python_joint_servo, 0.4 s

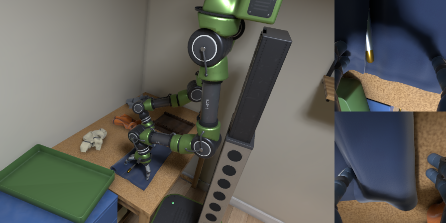R joints -22 9 63 19 -106 30, 389 -57 25, 0 0 -100, 99 -13 1, 102, tips 0 -60 145, 12 59 147, -12 59 147. L joints -7 -17 93 0 -101 -1, 321 191 36, 26 -3 -97, -96 13 -26, 120, tips 0 70 146, 12 -67 147, -12 -67 147. Torso joints 816. Base. Camera -36 956 939, 25 -81 -52, -92 -37 13
right.servo_j([-0.390, 0.154, 1.095, 0.337, -1.856, 0.520])
right.gripper.move(0.102)
right.move_thumb(0.000, -0.060, 0.145)
right.move_index(0.012, 0.059, 0.147)
right.move_middle(-0.012, 0.059, 0.147)
left.servo_j([-0.124, -0.292, 1.626, -0.005, -1.769, -0.010])
left.gripper.move(0.120)
left.move_thumb(0.000, 0.070, 0.146)
left.move_index(0.012, -0.067, 0.147)
left.move_middle(-0.012, -0.067, 0.147)
torso.move(0.816)
base.move(0.000, 0.000, 0.000)

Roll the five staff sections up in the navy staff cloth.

right.servo_j([-0.390, 0.155, 1.094, 0.337, -1.855, 0.519])
right.move_index(0.012, 0.059, 0.146)
right.move_middle(-0.012, 0.059, 0.146)
left.servo_j([-0.123, -0.311, 1.680, -0.005, -1.803, -0.011])
left.gripper.move(0.125)
left.move_thumb(0.000, 0.072, 0.146)
left.move_index(0.012, -0.070, 0.147)
left.move_middle(-0.012, -0.070, 0.147)
